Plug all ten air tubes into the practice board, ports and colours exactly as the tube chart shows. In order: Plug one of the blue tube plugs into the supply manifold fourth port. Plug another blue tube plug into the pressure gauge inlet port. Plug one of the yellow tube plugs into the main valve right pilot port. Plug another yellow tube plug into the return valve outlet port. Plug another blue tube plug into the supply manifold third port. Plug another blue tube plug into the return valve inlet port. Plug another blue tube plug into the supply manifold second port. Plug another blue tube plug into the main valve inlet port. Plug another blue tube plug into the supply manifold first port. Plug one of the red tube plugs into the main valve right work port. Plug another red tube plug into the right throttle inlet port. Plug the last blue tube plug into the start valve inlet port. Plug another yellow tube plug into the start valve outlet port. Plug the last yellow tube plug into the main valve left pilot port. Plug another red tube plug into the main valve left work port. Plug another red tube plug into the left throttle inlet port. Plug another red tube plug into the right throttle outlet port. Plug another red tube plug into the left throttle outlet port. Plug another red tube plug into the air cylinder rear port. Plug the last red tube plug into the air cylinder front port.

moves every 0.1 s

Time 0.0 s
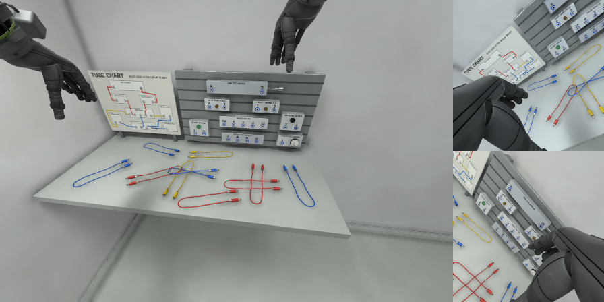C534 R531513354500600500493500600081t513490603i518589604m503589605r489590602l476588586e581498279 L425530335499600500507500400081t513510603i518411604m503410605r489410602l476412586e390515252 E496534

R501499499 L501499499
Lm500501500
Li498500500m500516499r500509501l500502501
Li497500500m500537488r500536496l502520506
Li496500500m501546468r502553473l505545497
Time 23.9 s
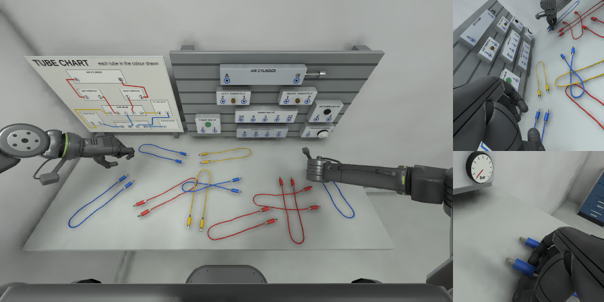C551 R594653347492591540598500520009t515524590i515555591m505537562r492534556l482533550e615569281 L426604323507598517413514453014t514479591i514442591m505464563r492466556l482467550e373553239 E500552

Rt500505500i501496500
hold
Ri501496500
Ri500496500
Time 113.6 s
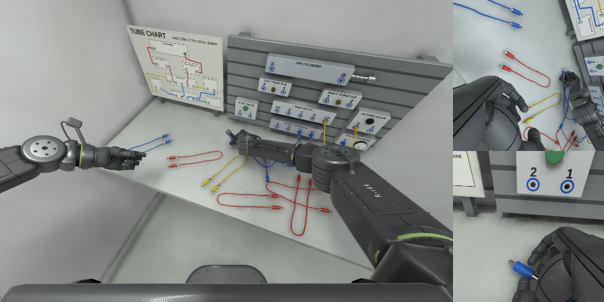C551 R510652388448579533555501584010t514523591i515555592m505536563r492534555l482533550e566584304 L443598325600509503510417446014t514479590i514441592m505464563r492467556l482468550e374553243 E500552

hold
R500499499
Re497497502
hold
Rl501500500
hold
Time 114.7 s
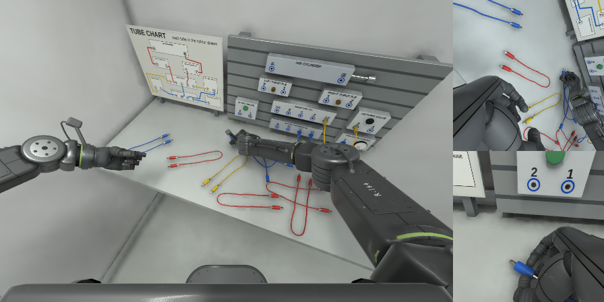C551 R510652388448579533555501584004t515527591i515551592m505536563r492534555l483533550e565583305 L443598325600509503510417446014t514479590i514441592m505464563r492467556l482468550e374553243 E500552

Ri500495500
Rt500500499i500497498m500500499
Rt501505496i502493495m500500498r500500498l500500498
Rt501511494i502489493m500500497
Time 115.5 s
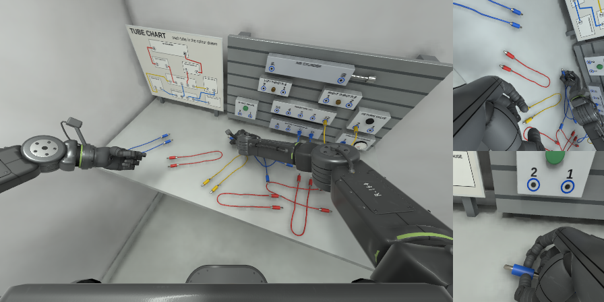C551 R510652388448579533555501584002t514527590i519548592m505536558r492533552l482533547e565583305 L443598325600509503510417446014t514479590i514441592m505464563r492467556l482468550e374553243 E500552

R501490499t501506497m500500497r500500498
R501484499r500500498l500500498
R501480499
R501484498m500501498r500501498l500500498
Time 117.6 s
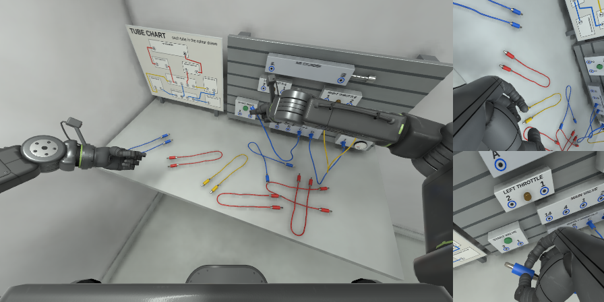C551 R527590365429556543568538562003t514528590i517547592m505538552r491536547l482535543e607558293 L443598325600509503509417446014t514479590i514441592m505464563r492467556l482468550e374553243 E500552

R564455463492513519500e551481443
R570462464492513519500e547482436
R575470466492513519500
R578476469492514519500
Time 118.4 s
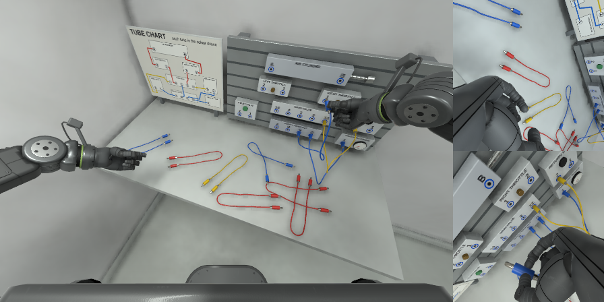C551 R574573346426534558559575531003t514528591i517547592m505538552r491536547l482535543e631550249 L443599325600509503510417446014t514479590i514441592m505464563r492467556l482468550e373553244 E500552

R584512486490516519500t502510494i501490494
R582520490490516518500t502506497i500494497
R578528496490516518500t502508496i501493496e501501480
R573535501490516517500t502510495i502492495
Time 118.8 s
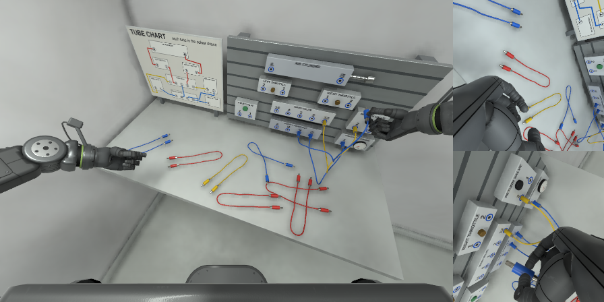C551 R601578343431526567545588513003t515527591i516547592m505538552r491536547l482535543e632548236 L443599325600509503510417446014t514479590i514441592m505464563r492467556l482468550e373553244 E500552

R563539505490515516500t502511494i502490494
R550537508492513513500t502513493i501489493
R538535510493510510500t502514492i502487492
R530533511495508507500t502515491
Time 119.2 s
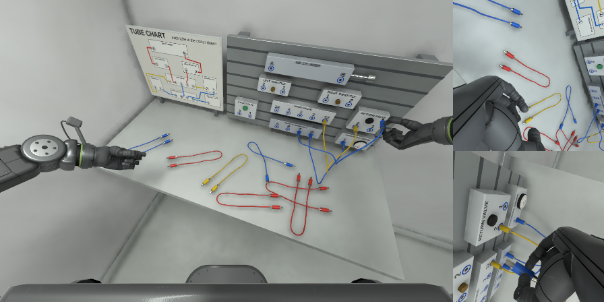C551 R619590346437522574531595498003t515527591i515547591m505538552r491536547l482535543e632550239 L443598325599510503510417446014t514479590i514441592m505464563r492467556l482468550e373553244 E500552

R526533512496507505500
R524534513497505504500
R521535515497504503500
R517535517
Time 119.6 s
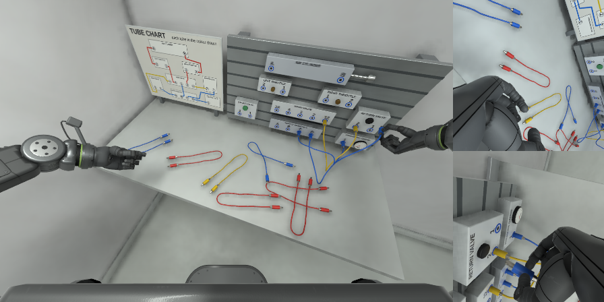C551 R627601351440521577525597492003t515527591i515547591m505538552r491536547l482535543e631553246 L443598325599510503510417446014t514479590i514441592m505464563r492467556l482468550e373553244 E500552

R515536519e494511532
R513536519
R511530516
R506519510
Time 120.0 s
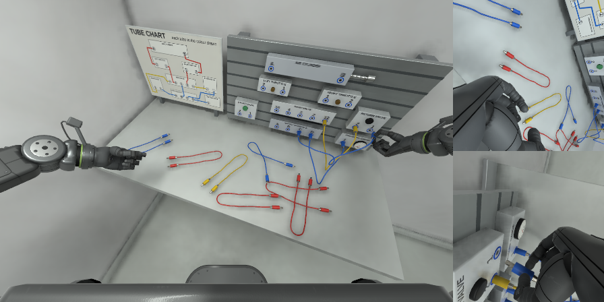C551 R632613357440522577524597491003t515527591i515547591m505538552r491536547l482535543e629557256 L443598325599510503510417446014t514479590i514441592m505464563r492467556l482468550e373553243 E500552

hold
Rt501513492i502489493
Rt501509495i501493496
Rt501507496i501495497
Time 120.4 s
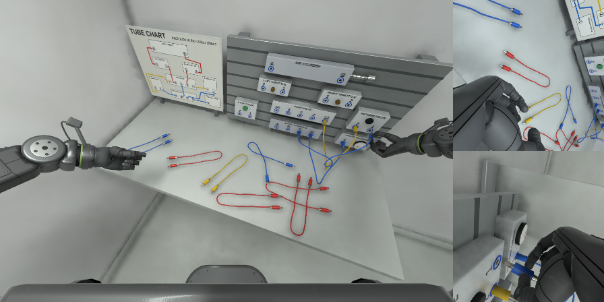C551 R633615358441522578524597491003t515527591i516547591m505538552r491536547l482535543e628558258 L443598325599510503510417446014t514479590i514441592m505464563r492467556l482468550e373553244 E500552

hold
hold
hold
R499499499
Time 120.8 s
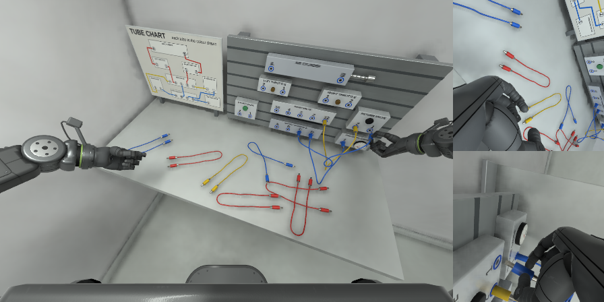C551 R633615358441522578524597491003t515527591i516547591m505538552r491536547l482535543e628558258 L443598325599510503510417446014t514479590i514441592m505464563r492467556l482468550e373553243 E500552

hold
hold
R497499503
R495499506
R496499507
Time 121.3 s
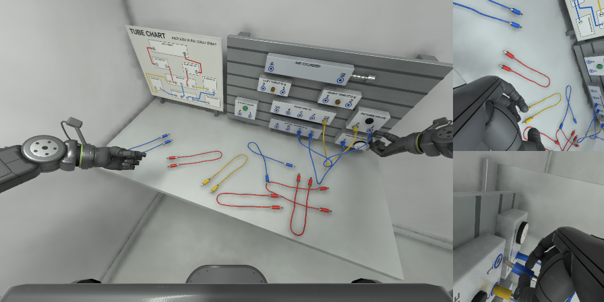C551 R632615359441522578524597491003t515527591i516547591m505538552r491536547l482535543e628558259 L443598325599510503510417446014t514479590i514441592m505464563r492467556l482468550e373553244 E500552

R498499506
hold
hold
hold
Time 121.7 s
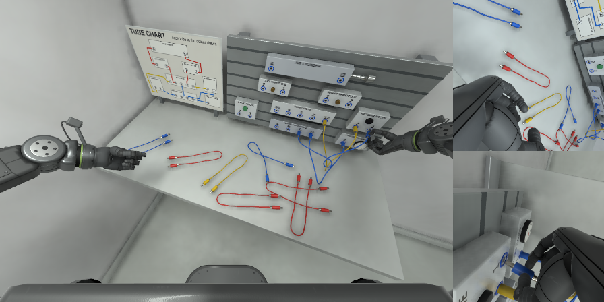C551 R631615361441522578524597491003t515527591i516548591m505538552r491536547l482535543e628559260 L443598325599510503510417446014t514479590i514441592m505464563r492467556l482468550e373553243 E500552

hold
R500500499
R501500500
R501500501
R502500502
R502499502
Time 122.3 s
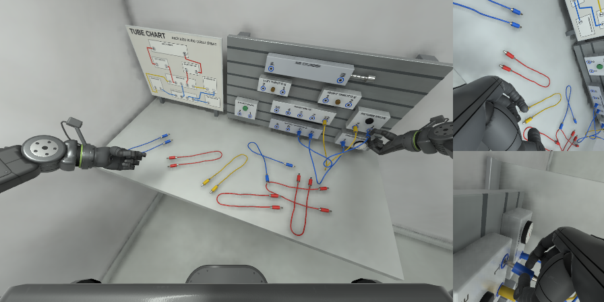C551 R632615361441522578524597491003t515527590i516548591m505538552r491536547l482535543e627559261 L443598325599510503510417446014t514479590i514441592m505464563r492467556l482468550e373553243 E500552

R502499502
R502499501
R503498499
R504498498t501508496i501493497
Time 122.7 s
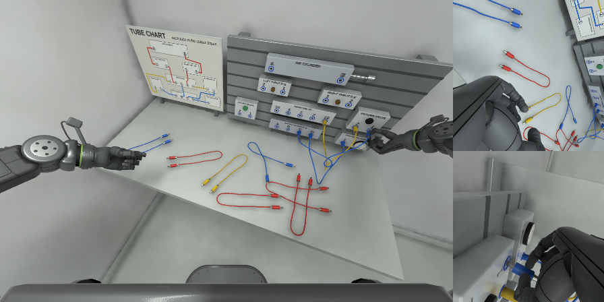C551 R633615362441522578524597491003t515527590i516548591m505538552r491536547l482535543e627559262 L443598325600509503510417446014t514479590i514441592m505464563r492467556l482468550e373553244 E500552

R505498498t501509495i501492496
Rt501511494i501490495
Rt501512493i502489493
Rt501511495i502490494
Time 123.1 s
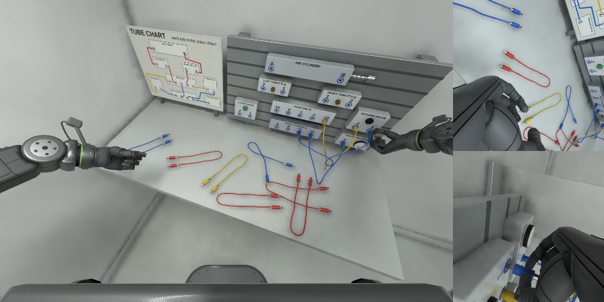C551 R634615361441522578524597491003t514528590i515548592m505538552r491536547l482535543e627559262 L443598325599510503510417446014t514479590i514441592m505464563r492467556l482468550e373553244 E500552

Rt501506497i501493496
hold
hold
Rt501510495i502490494
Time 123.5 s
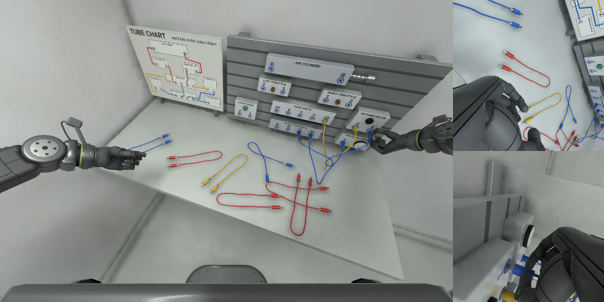C551 R634615361441522578524597491003t514528590i515548592m505538552r491536547l482535543e627559262 L443598325599510503510417446014t514479590i514441592m505464563r492467556l482468550e373553244 E500552

R501498500t502514492i503486491
R502498501t502516491i503484490
R502498503t503518489i504483487
R502498504t503520488i504481486
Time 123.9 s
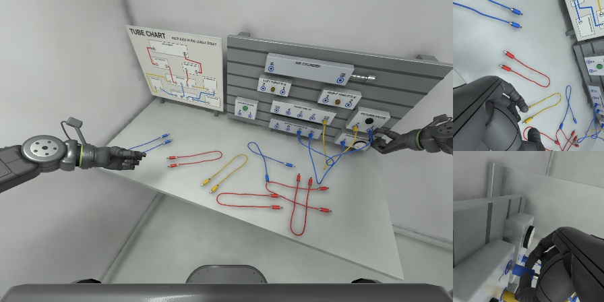C551 R635615362441522578524597491003t514528590i516548592m505538552r491536547l482535543e627559263 L443598325599510503510417446014t514479590i514441592m505464563r492467556l482468550e373553244 E500552

R502498505t503519488
R501498506i504481485
R501498507
R502498508
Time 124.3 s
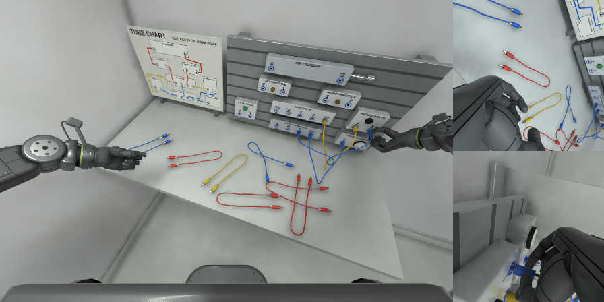C551 R635615363441522577524597491003t513528590i515549592m505538552r491536547l482535543e626560265 L443598326600509503510417446014t514479590i514441592m505464563r492467556l482468550e373553244 E500552

R502499508
R502499507
hold
hold
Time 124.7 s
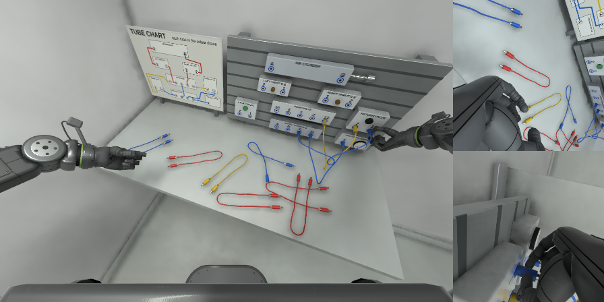C551 R635615365441522578524597491002t512528590i515548592m505538552r491536547l482535543e625561267 L443598326600509503510417446014t514479590i514441592m505464563r492467556l482468550e374553244 E500552

hold
R499498499t505517490i504482487
R499499497t505513493i503486491
R498499496t504510495i502489493
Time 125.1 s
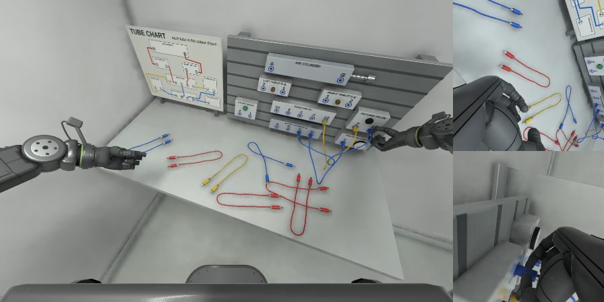C551 R635615364441522578524597491003t513528590i515548592m505538552r491536547l482535543e625560266 L443598325599510503510417446014t514479590i514441592m505464563r492467556l482468550e373553244 E500552

Rt503508496i502491494
R499499497t502505498i501493496
Rt501502499i500496498
Rm500499501r500500501l500500501
Rt501502499i500498498m500499502r500500502l501499502
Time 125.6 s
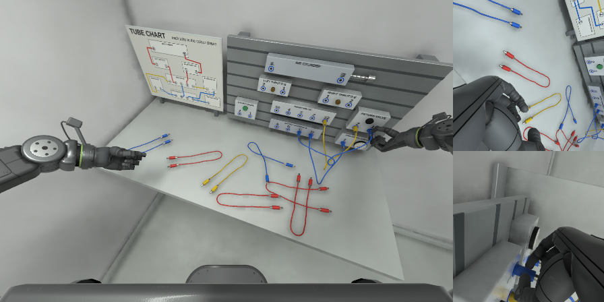C551 R635615363441522578524597491003t515527590i515548592m505537553r491536547l481535543e626560264 L443598325599510503510417446014t514479590i514441592m505464563r492467556l482468550e373553243 E500552

Rm500499503r500499502
Rt500501499
Rt500501500i500499500m500500499r500500499l500501499
Rt500499500i500500501l500500499
Rt500498500i500501500l500500499
Rt500497500i500502500
Rt500497500i500503500l500501500
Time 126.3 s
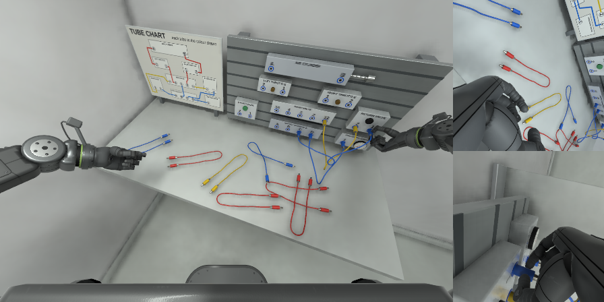C551 R635615363441522578524597491005t515525590i515549592m505537553r491535548l482534543e626560265 L443598325599510503510417446014t514479590i514441592m505464563r492467556l482468550e373553243 E500552

Rt499495500i499507500m500500501r500500501l500500501
Rt499495500i499508499m500500505r500500503l500499503
Rt499497500m500499506r500499503
Rm500500506r500497503l501498503
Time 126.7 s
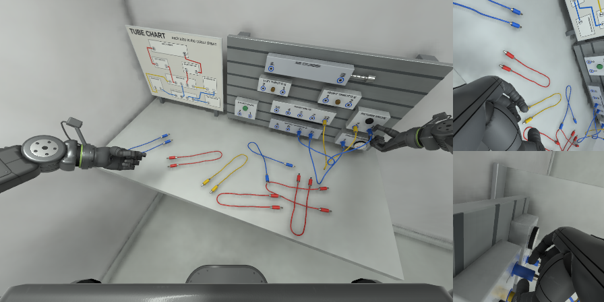C551 R635615363441522578524597491014t514520590i514557591m505536558r491535550l481534546e626560265 L443598325599510503510417446014t514479590i514441592m505464563r492467556l482468550e373553243 E500552

Rm500500504r500498503l501499503
hold
R500499498r500500502
R502497489m500500501l500500501
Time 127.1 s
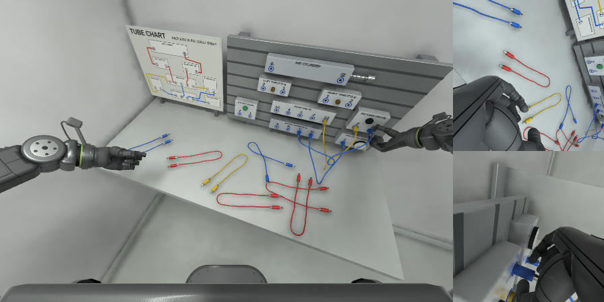C551 R635615363441522578524597491015t514520590i514558591m505536562r491533554l482532549e626560264 L443598325599510503510417446014t514479590i514441592m505464563r492467556l482468550e373553243 E500552

R505496479r500500501l500500501
R507494470r500501501
R506493463501499500500
R500492451502494500500r500501501
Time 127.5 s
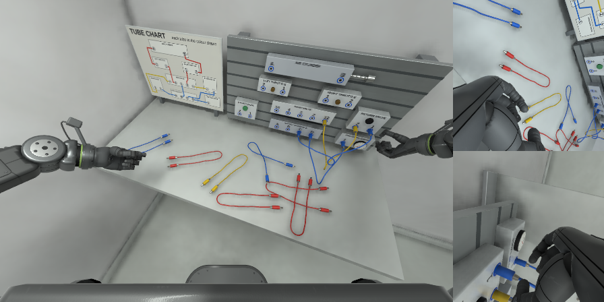C551 R637613354441522578524597491015t514520590i514558591m505536562r492534555l482532550e629558257 L443598325600509503510417446014t514479590i514441592m505464563r492467556l482468550e373553243 E500552

R490491439503488499500
R475490434505480498500
R460487438507475498500
R445486451509472498500
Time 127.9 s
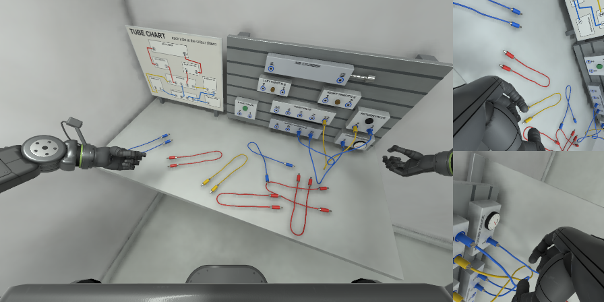C551 R629610334427519566527596502015t514520590i514558591m505536562r492534555l482532550e632551240 L443598325600509503510417446014t514479590i514441592m505464563r492467556l482468550e373553244 E500552

R435486464510471498500
R427487478510472499500
R423487488511472499500
R420487495511474500500
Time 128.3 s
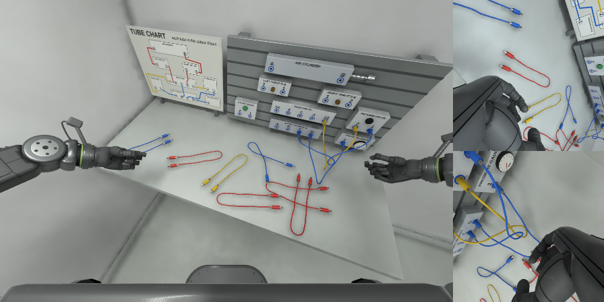C551 R605606326411515543526594521015t514520590i514558591m505536562r492534555l482532550e632548232 L443598326600509503510417446014t514479590i514441592m505464563r492467556l482468550e373553244 E500552

R419487500512475500500
R419486502513475501500
R420485503514475501500
R420483502514476502500
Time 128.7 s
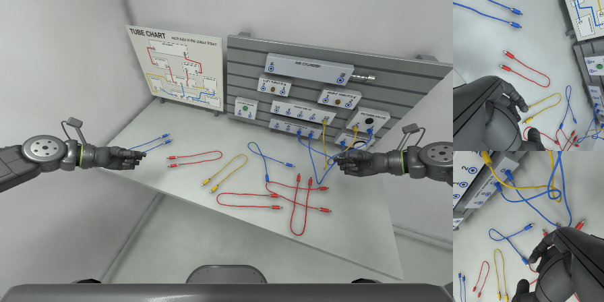C551 R580601326402510519517590540015t514520590i514558591m505536562r492534555l482532550e632550237 L443598325599510503510417446014t514479590i514441592m505464563r492467556l482468550e373553244 E500552

R424483500514478502500
R444486498510485502500
hold
hold
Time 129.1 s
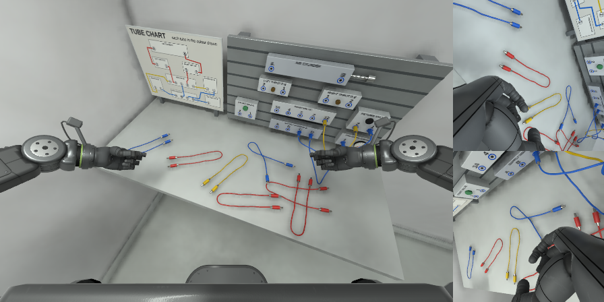C551 R563597325400507505509586551015t514520590i514558591m505536562r492534555l482532550e632553244 L443598325600509503510417446014t514479590i514441592m505464563r492467556l482468550e374553244 E500552

hold
hold
hold
B502500496
B507499484
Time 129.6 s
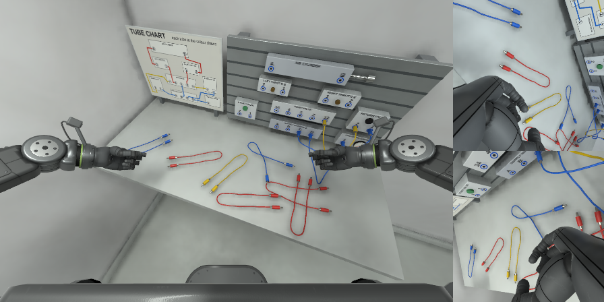C551 R562597326400507504508586551015t514520590i514558591m505536562r492534555l482532550e632553244 L443598325600509503510417446014t514479590i514441592m505464563r492467556l482468550e373553244 E500552

R500500500 B515498466
B522496450
B527495439
B529494433
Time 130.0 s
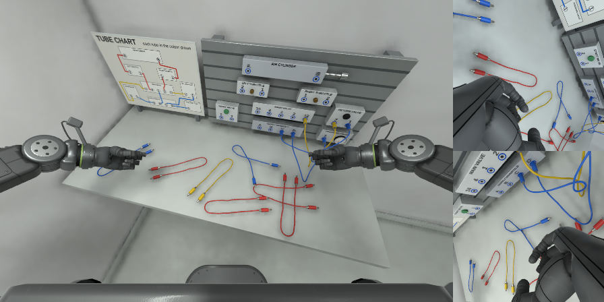C551 R562597326400507504508586551015t514520590i514558591m505536562r492534555l482532550e632553245 L443598326600509503510417446014t514479590i514441592m505464563r492467556l482468550e374553244 E500552

B529494432
B527494437
B523496447
L500499498 B517497462
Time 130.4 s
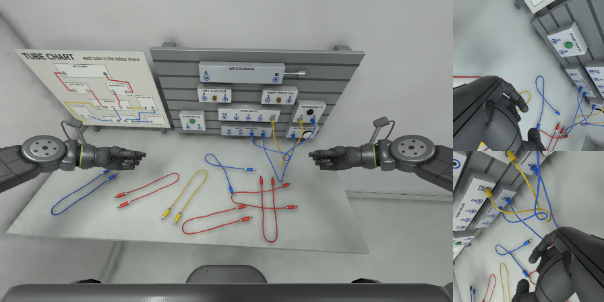C551 R562597325400507504508586551015t514520590i514558591m505536562r492534555l482532550e631553243 L443598325599510503510417446014t514479590i514441592m505464563r492467556l482468550e373553243 E500552

B509499479
hold
hold
hold
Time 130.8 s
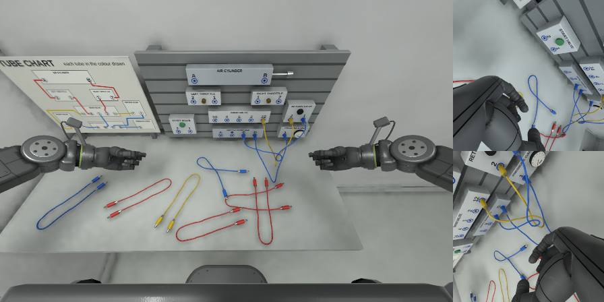C551 R562597325400507504508586551015t514520590i514558591m505536562r492534555l482532550e632553244 L443598325600509503510417446014t514479590i514441592m505464563r492467556l482468550e373553243 E500552

hold
hold
hold
hold
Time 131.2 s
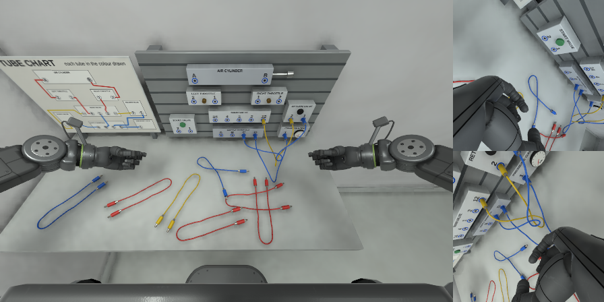C551 R562597326400507504508586551015t514520590i514558591m505536562r492534555l482532550e632553244 L443598325600510503510417446014t514479590i514441592m505464563r492467556l482468550e373553244 E500552

hold
L501500499500501501500
L503505500501503503500
L507512501502506508500
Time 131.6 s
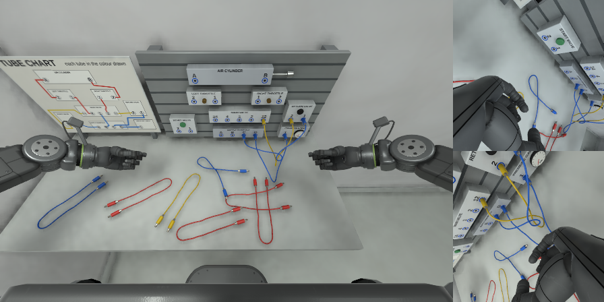C551 R562597326400507504508586551015t514520590i514558591m505536562r492534555l482532550e632553244 L443599326599510502510417445014t514479590i514441592m505464563r492467556l482468550e374553245 E500552

L512522502503511514500
L517532504504516520500e507503534
Re500502500 L523541506507521525500e511508544
L529548509510524528500e516514551
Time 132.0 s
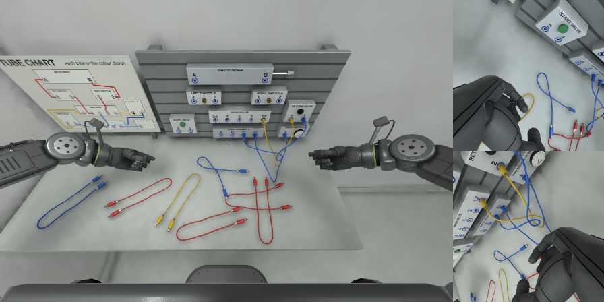C551 R562597326400507504508586551015t514520590i514558591m505536562r492534555l482532550e632553244 L448608326595529488516422440014t514479590i514441592m505464563r492467556l482468550e375553254 E500552

L536552513514526530500e522521556
L543554517517527530500e529528559
L552553521521527528500e536537558
L562548524525525524500e542543554
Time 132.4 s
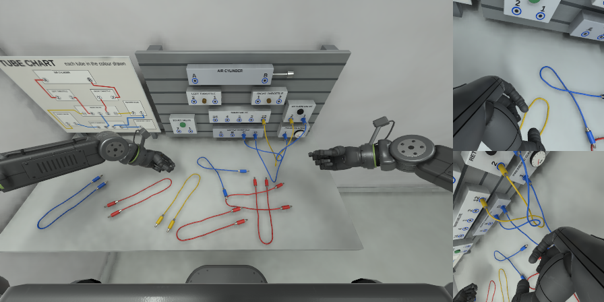C551 R562597325400507504508586551015t514520590i514558591m505536562r492534555l482532550e632553244 L459627331573561469518439423014t514479590i514441592m505464563r492467556l482468550e383561272 E500552

L571542524528523519500e548550547
L577533523530519514500e551553538
L580524520530515509500e553555528
L578514516529510505500e552553519
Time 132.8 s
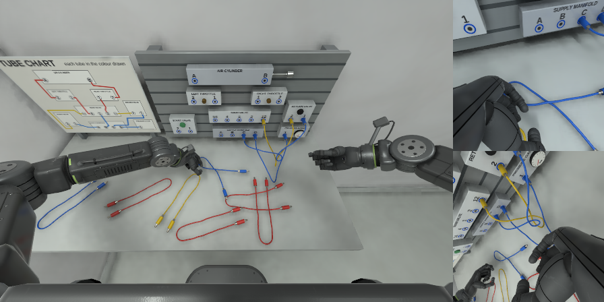C551 R562598325400507504508586551015t514520590i514558591m505536562r492534555l482532550e631553244 L482640339553581475506468406014t514479590i514441592m505464563r492467556l482468550e399577286 E500552

L572506513526506501500e549549511
L563500509523503499500e543542505
L551497506518501497500e536534501
L536496503513500497500
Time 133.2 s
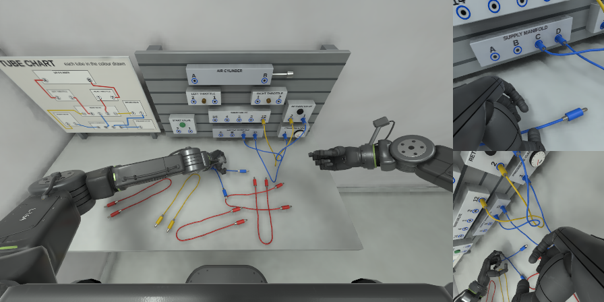C551 R562597325400507504508586551015t514520590i514558591m505536562r492534555l482532550e631553244 L503641343551586494500493400014t514479590i514441592m505464563r492467556l482468550e413591289 E500552

L522496501508499498500
L510497500505499499500
hold
L500499500501500499500
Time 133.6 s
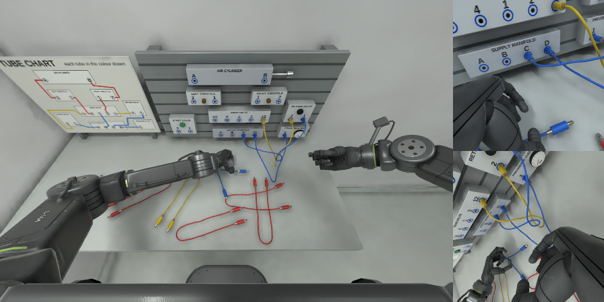C551 R562597325400507504508586551015t514520590i514558591m505536562r492534555l482532550e631553244 L509641344552585500501500400014t514479590i514441592m505464563r492467556l482468550e417595289 E500552

hold
hold
L508504499t500498500i500502500
L516509498500501500500i500502499
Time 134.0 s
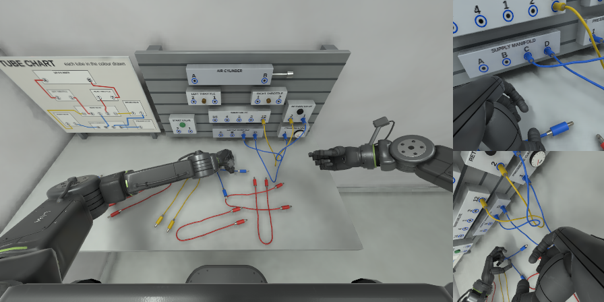C551 R562597325400507504508586551015t514520590i514558591m505536562r492534555l482532550e631553244 L510641344553585500500500400014t514479590i514442592m505464563r492467556l482468550e417595289 E500552

L522515498t500496499i500504499m500500498r500500498l500499499
L522519498501502500500t500501500i500501500m500499500r500499500l500499500
L517521499t500498499i500503499m500500499r500499499l500500499
L512522499t500500501i500500501m500500501r500500501l500500501
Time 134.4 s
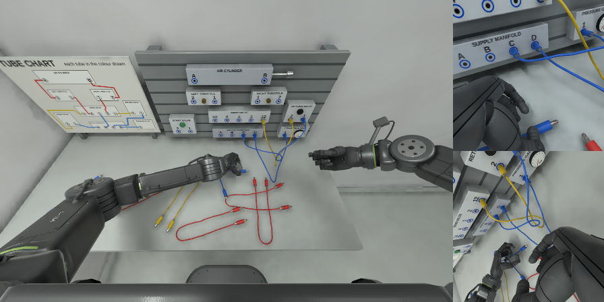C551 R562598325400507504508586551015t514520590i514558591m505536562r492534555l482532550e631553244 L516647344552585500499500400011t514477590i514444591m505463562r492466555l482467549e424599290 E500552

L506520499t500499500i500502500
L503516498t500498499i500503499m500500498r500500498l501500499
L500510499500500500500t501500500i500499500m500500501r500499500l501500500
Li500499500m500500501r500500501
